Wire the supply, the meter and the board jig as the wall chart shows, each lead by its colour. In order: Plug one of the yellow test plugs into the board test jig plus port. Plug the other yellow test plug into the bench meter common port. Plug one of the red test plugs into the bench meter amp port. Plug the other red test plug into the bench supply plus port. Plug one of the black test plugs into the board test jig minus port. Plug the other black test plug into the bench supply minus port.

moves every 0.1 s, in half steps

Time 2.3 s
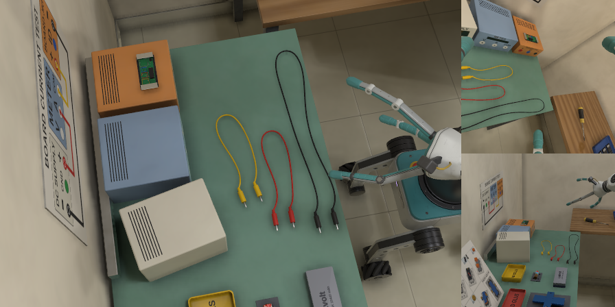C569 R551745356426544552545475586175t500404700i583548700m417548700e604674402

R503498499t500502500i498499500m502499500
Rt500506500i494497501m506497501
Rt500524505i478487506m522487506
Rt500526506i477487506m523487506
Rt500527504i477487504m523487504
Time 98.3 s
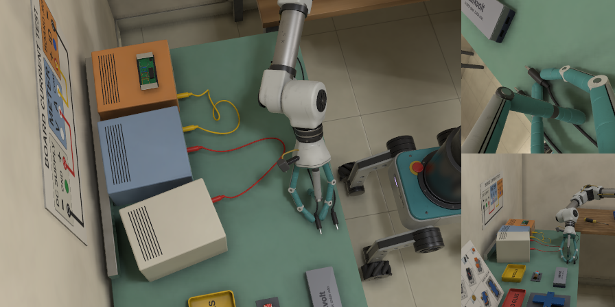C569 R542835340512573433487568572038t500553655i510504701m490505701e546765475

Ri488499496m512499496
Ri487500496m513500496
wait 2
R503484499500502500500
R502468501500508500500
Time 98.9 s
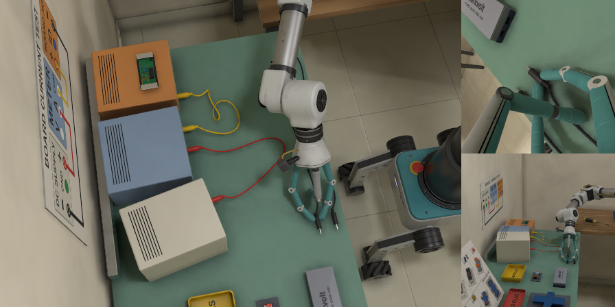C569 R542834340512573433487568572037t500553655i510505701m490505701e546765475

R500446506500516500500
R496432516500524500500
R481432540500534500500
R468442565500540500500
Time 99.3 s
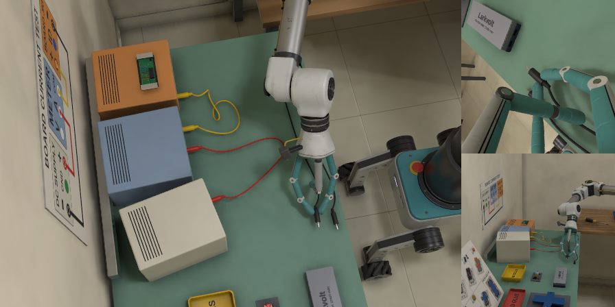C569 R540825342504573432496568573037t500553655i510505701m490505701e547756479

R452462591500544500500
R443480605500544500500e546456591
R438492614502546501500e551468593
R437498615502546501500e553476583
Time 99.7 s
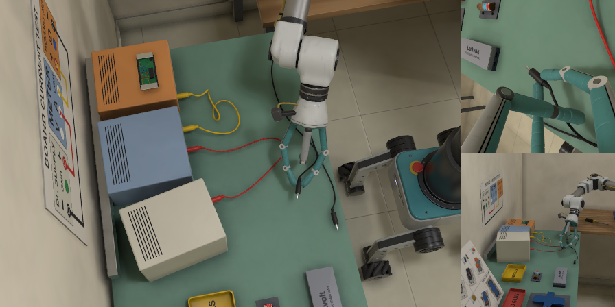C569 R532820356489573432512569572037t500553655i510505701m490505701e554747493

R437500615502544501500e556486582
R435500615500544500500e557492578
R434500612500544500500e556496574
R436500613500546500500e555498565
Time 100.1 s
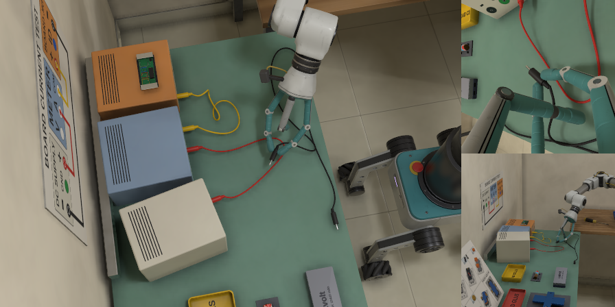C569 R518821379470573438532569565037t500553655i510505701m490505701e563745506

R436500613502546501500e553500560
R434498612502546501500e549502552
R434500612502544501500e549506547
R434500612500544500500e546506542
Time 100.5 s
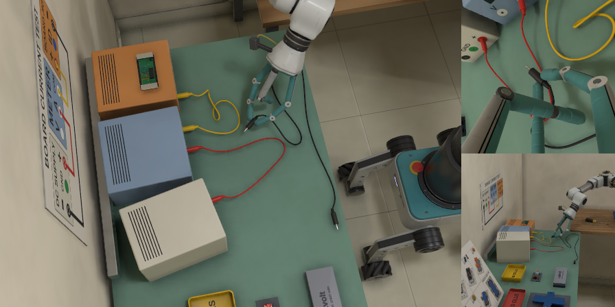C569 R505821399455573448548569555037t500553655i510505701m490505701e572745515

R434498612500544500500e542504536
R434500612500546500500
R432498612502546501500
R433498610502546501500
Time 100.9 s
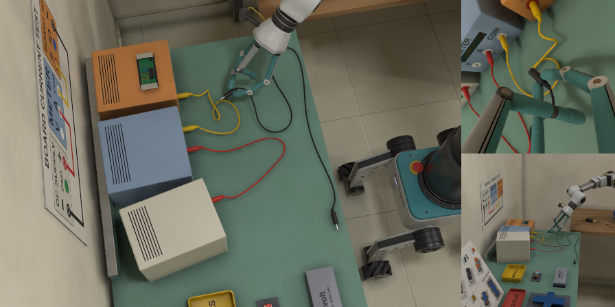C569 R493821418443573461561569540037t500553655i510505701m490505701e578746521

R433498608501546503500
R434504601501544503500e510500508
R436510589502540501500
R437514573502538501500
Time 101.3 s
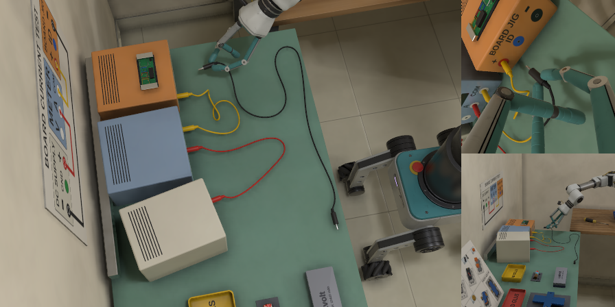C569 R481822437435573477568569524037t500553655i510505701m490505701e580747522

R446518551500532500500
R452522532499526502500
R464520517502520501500
R476516506502514501500
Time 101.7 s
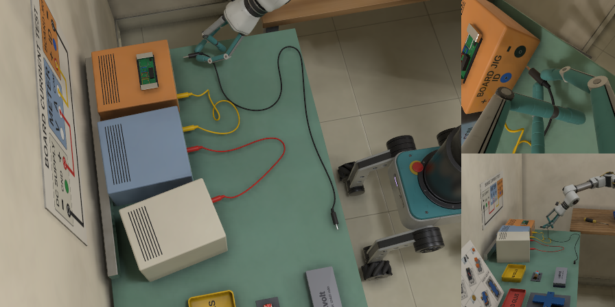C569 R472826445432573488572569513037t500553655i510505701m490505701e576748519

R487508502
hold
hold
hold
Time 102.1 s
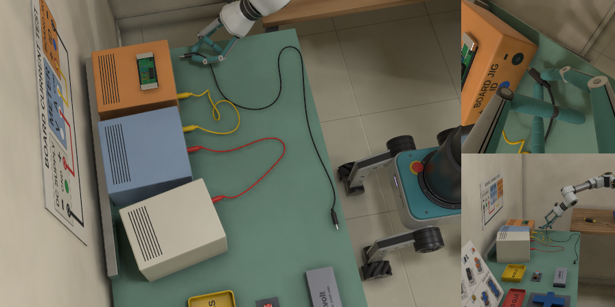C569 R470827446432573490572569511037t500553655i510505701m490505701e575748518

hold
R494498498
R484498496500498500500
R479498494
R475496493
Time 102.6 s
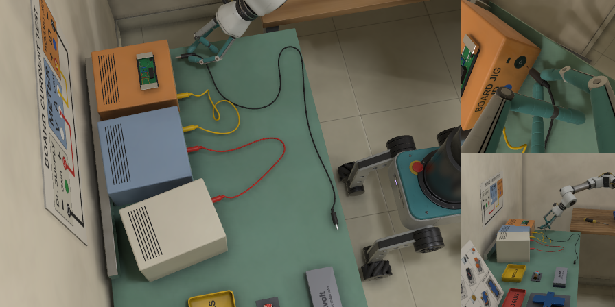C569 R467828445432573490572569511037t500553655i510505701m490505701e573748517

R475496493500498500500
R475496493
R476496496
R481496495
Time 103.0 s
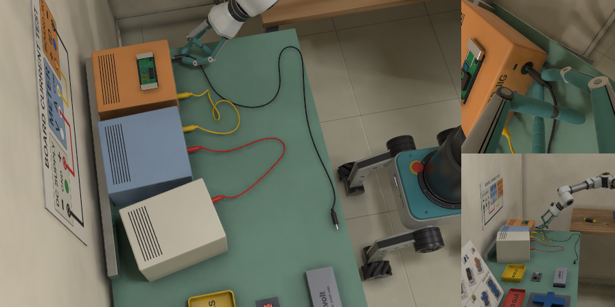C569 R463828445432573489572568512039t500553655i510507701m490507701e571748515

R487494495
R491496497500500500500
hold
hold
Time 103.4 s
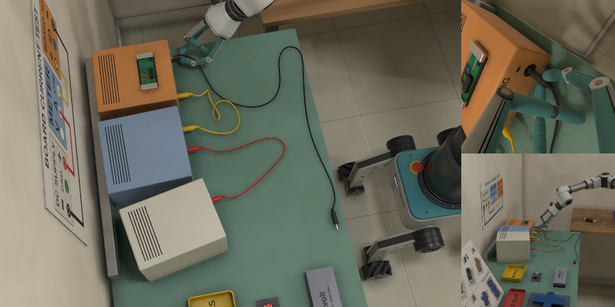C569 R462827445433573489572568512040t500553655i510508701m490509701e570748514

hold
R499498497
Ri504502500m496502500
Ri505503500m495503500
Ri506503500m494503500
Ri502501500m498501500
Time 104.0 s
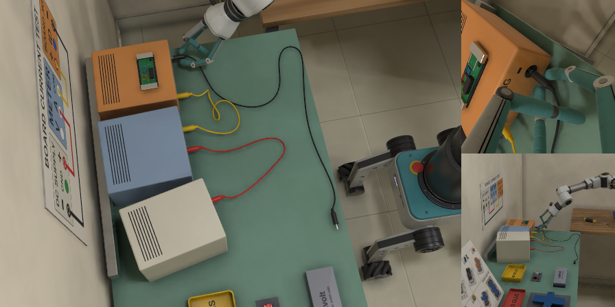C569 R461828444433573489572568512047t500553655i514511701m486512701e570748514

Ri500499499m500498499
Ri499498499
Ri500498499m500498499
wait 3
R506498500501500496500e499492497
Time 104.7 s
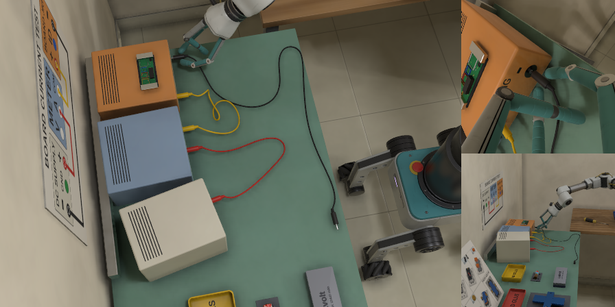C569 R462828444433573489572568512046t500553655i515509700m485509700e570748514

R510500502502498490500
R512500502503498486500
R514502503504498484500
R513502500503500486500
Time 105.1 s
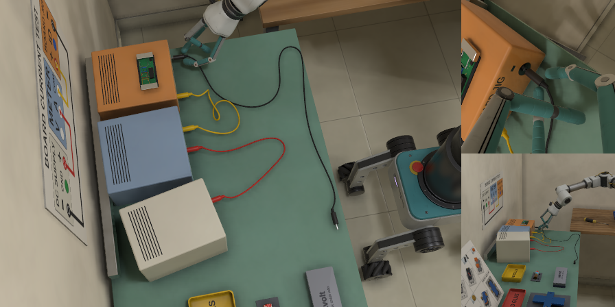C569 R464829445438578490577562513046t500553655i515509700m485509700e570747513

R513500498502500488500
R509498499501500492500
hold
hold
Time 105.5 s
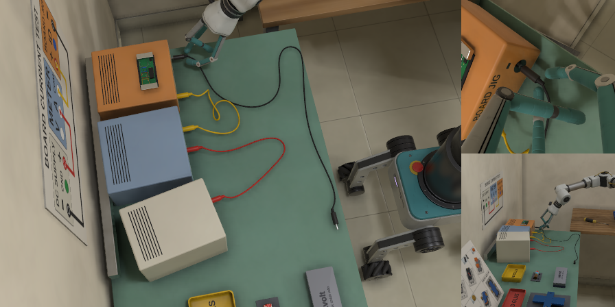C569 R465829445442581490580559513046t500553655i515509700m485509700e569746512

hold
hold
Ri488493498m512492498
hold
hold
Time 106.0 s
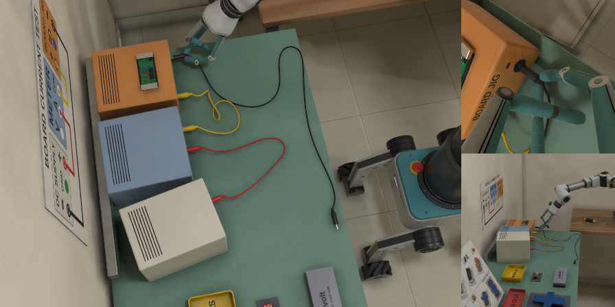C569 R465829445442581490580559514035t500553655i508504700m492504700e569746512

Ri492496497m510495497
Ri487494495m514493494
Ri484493493m516492493
Ri482494493m517493493
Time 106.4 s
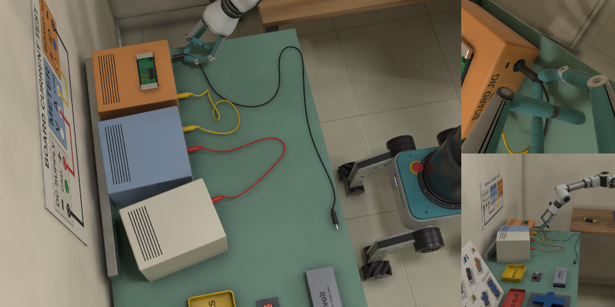C569 R465829445442581490580559514033t500553655i507502699m493502699e569746512

Ri481496493m518494493
Ri480498493m519496493
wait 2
R497496497
R493494495
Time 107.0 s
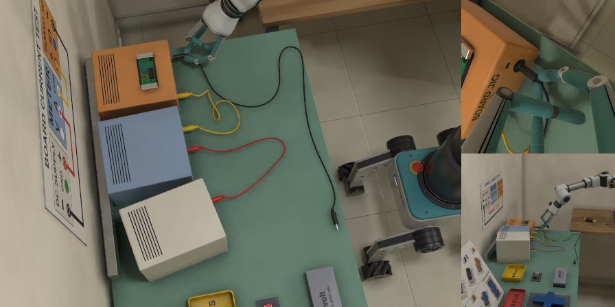C569 R465829445442581490580559514033t500553655i507503699m493503699e569746512

R489492494
R488490493
R485490495
R483492494
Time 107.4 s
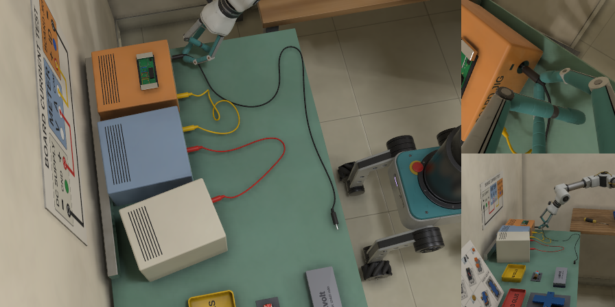C569 R464828445443581490580558514035t500553655i507506699m493506699e568746512

R482492496
R481492495
R481492495
R481492495m516492494
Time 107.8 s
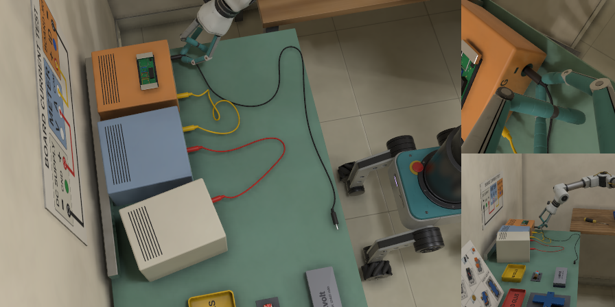C569 R462828445443582490580558514039t500553655i506509699m492510700e567746510

Ri481490492m516489493
Ri485489494m517487493
Ri486488494
hold
Ri484490493m517488493
hold
R493496495
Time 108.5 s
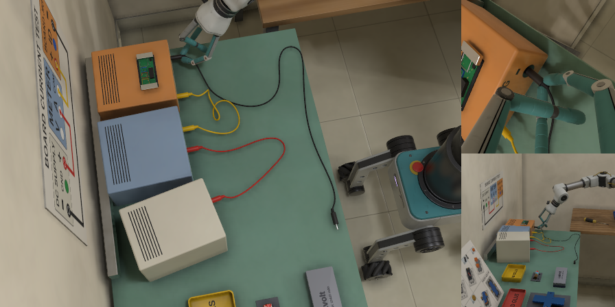C569 R462828445443582490581558514041t500553655i506511699m492512700e566746510

R503500497
R511502500
R519504500
R519502500
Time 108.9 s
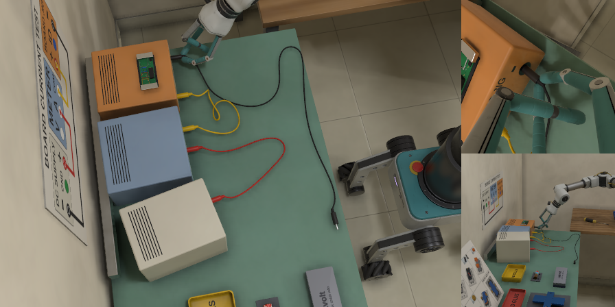C569 R463829445442581490580559514035t500553655i506505699m492505700e568746511

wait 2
Ri483497494m516495494
Ri483496494m515494494
Ri484496494m515494494
Ri509505500m493505500
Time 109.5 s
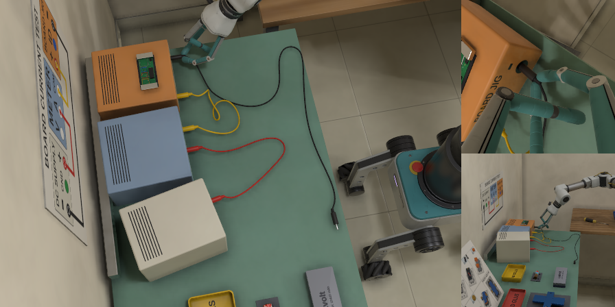C569 R464829445442581490580559514033t500553655i506501698m491501699e568747512

Ri506505498m493506499
Ri506505498m494507498
Ri505504500m496504500
Ri503502502m500501501
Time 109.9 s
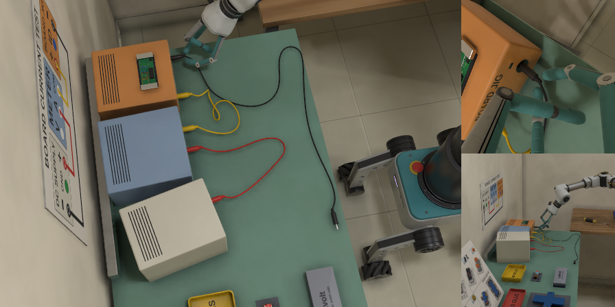C569 R464829445442581490580559513044t500553655i513507697m485508698e569747512

Ri500501503m502499502
hold
hold
hold
hold
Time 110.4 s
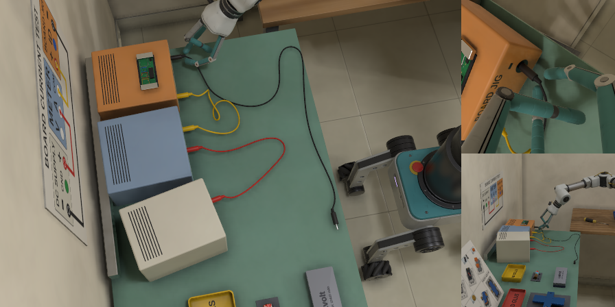C569 R464829445442581490580559513043t500553655i513508700m486507700e569747512

R506486500500494500500
R511474500500490500500
R523458496500482500500
R534452487499474502500
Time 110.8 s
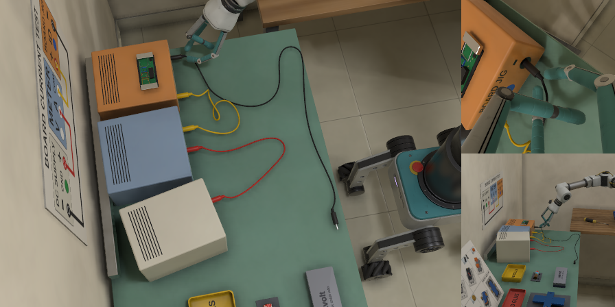C569 R466825445443581486579559519043t500553655i513508700m486507700e570746514

R553454466499466502500
R568464446499460502500e532494529
R582476426499456502500
R589488413499454504500
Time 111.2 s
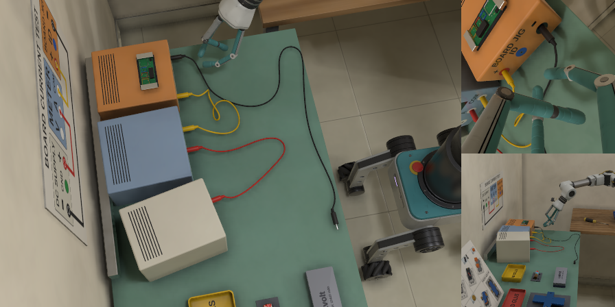C569 R476820437446580475573560533043t500553655i513508700m486507700e575745518

R593494406499456504500
R592498404497456503500
R593500402497456501500
R592500404497456501500e495508496
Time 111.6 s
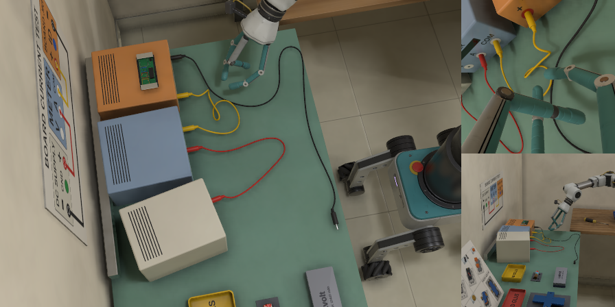C569 R491819420452579462561561550043t500553655i513508700m486507700e577746520

R593498402497456503500e493506495
R593498402497456503500e487506489
R593500402495456502500e485508488
R592502404496456501500
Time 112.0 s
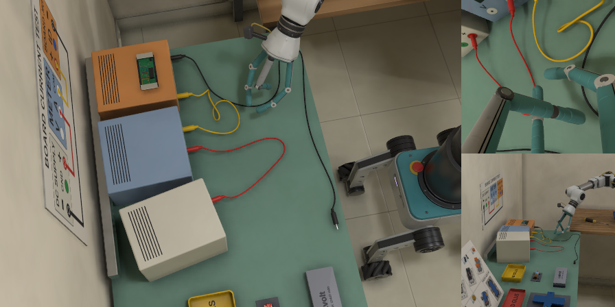C569 R509819402464577448544563564043t500553655i513508700m486507700e574747518

R592500404496456501500
R593500402497456501500
R591500401497456501500
R591500401496456501500
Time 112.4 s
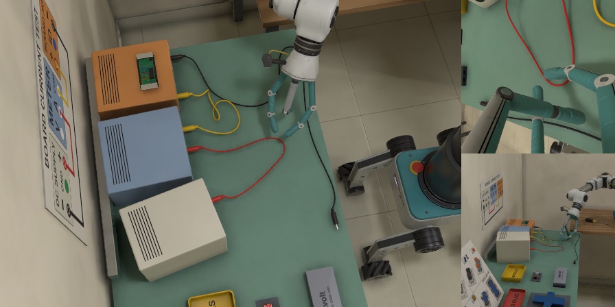C569 R525820385477576440526565572043t500553655i513508700m486507700e569748513

R591500401496456501500e459514455
R591500401496456501500e456514450
R587502402496456501500e453516441
R580504401496458501500
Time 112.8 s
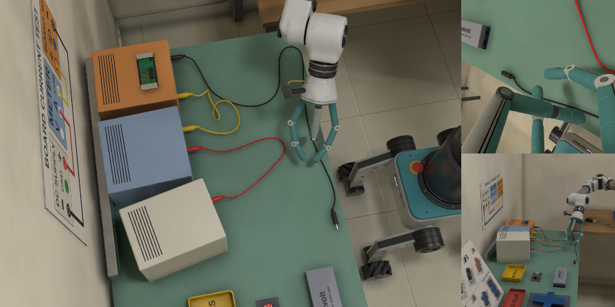C569 R538820370491575435510566574043t500553655i513508700m486507700e561750503

R567508409496460501500
R551514417496464501500
R533518431498470499500
R517522442498476499500
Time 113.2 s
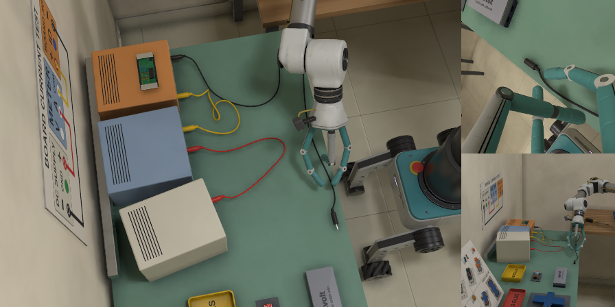C569 R549823355507574433492567574043t500553655i513508700m486507700e553754492

R507520458500482500500
R503516469500486500500
R500510481
hold
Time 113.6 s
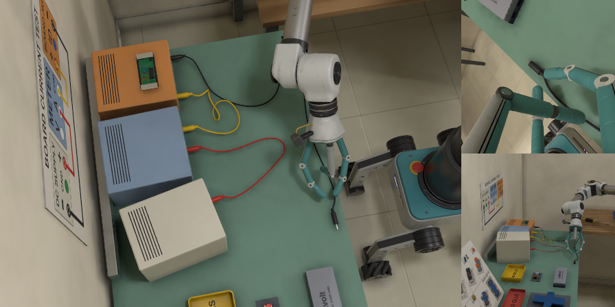C569 R549825350512574434487567573043t500553655i513508700m486507700e550759486

hold
R503498499
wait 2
R506504489
R509510480
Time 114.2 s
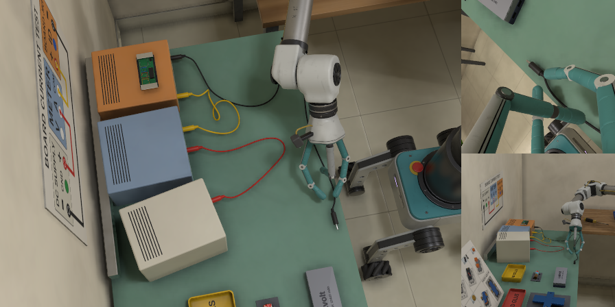C569 R549826349512574434487568573043t500553655i513508700m486507700e550759485

R514522467
R516530461500498500500e486512467
R516534461
R512532466
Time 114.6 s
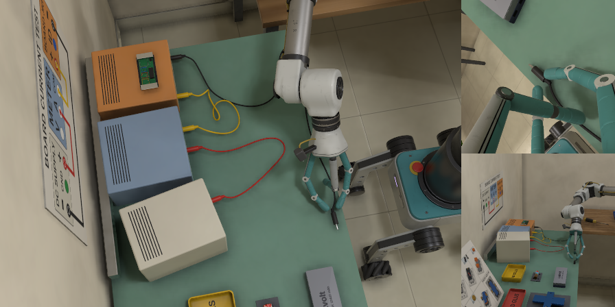C569 R551830344513574434486568572043t500553655i513508700m486507700e548760479

R510528478
R507522488
R504512495
hold
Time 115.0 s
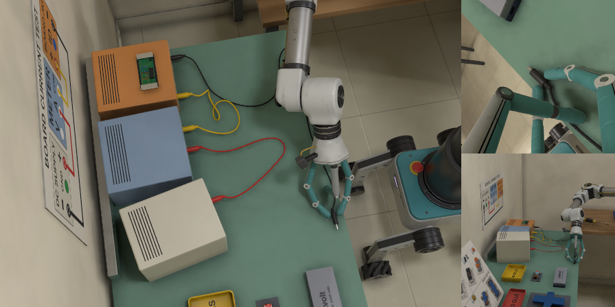C569 R552835342513574434486568572043t500553655i513508699m486507700e547762476

hold
R503500499
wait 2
Rm501502499
Ri500502500
R503500497m500503500
